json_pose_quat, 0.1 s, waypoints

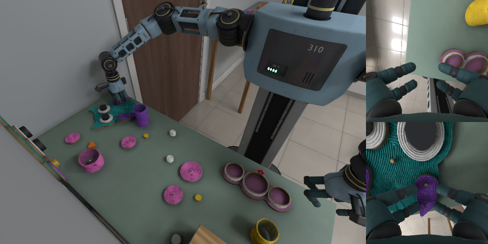R 329 -653 11, 0 0 -100, -26 -96 0, 28, tips 19 -22 109, 19 22 109, -19 19 109, -19 -20 109. L 348 231 102, 0 0 -100, 23 -97 0, 35, tips 18 26 110, 19 -26 110, -19 -25 110, -19 26 110. Base. Camera 729 43 618, -56 -42 -72, -60 80 -1
{"right": {"position": [0.329, -0.653, 0.011], "rotation": [0.001, -0.991, 0.133, 0.002], "gripper": 0.028, "thumb": [0.019, -0.022, 0.109], "index": [0.019, 0.022, 0.109], "middle": [-0.019, 0.019, 0.109], "ring": [-0.019, -0.020, 0.109]}, "left": {"position": [0.348, 0.231, 0.102], "rotation": [0.001, -0.993, -0.116, 0.000], "gripper": 0.035, "thumb": [0.018, 0.026, 0.110], "index": [0.019, -0.026, 0.110], "middle": [-0.019, -0.025, 0.110], "ring": [-0.019, 0.026, 0.110]}, "base": [0.000, 0.000, 0.000]}

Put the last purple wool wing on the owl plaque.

{"right": {"position": [0.329, -0.652, 0.010], "rotation": [0.001, -0.991, 0.137, 0.001], "gripper": 0.026, "thumb": [0.019, -0.021, 0.108], "index": [0.019, 0.022, 0.110], "middle": [-0.019, 0.018, 0.109], "ring": [-0.019, -0.018, 0.109]}, "left": {"position": [0.348, 0.232, 0.101], "gripper": 0.034, "thumb": [0.018, 0.025, 0.110], "index": [0.019, -0.026, 0.111], "middle": [-0.019, -0.026, 0.110], "ring": [-0.019, 0.025, 0.110]}}
